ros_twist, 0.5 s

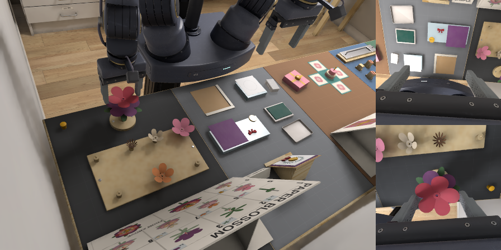R 258 -386 120, 0 0 -100, 0 -100 0, 80. L 377 -5 308, 0 0 -100, 0 -100 0, 110. Base. Camera 753 -570 677, -47 43 -77, 47 86 20

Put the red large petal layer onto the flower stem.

right_twist: {linear: {x: -0.003, y: 0.001, z: -0.005}, angular: {x: -0.01, y: 0.07, z: -0.03}}
right_gripper: {position: 0.078}
left_twist: {linear: {x: 0.000, y: 0.000, z: 0.000}, angular: {x: 0.00, y: 0.00, z: 0.00}}
left_gripper: {position: 0.110}
cmd_vel: {linear: {x: 0.000, y: 0.000}, angular: {z: 0.000}}
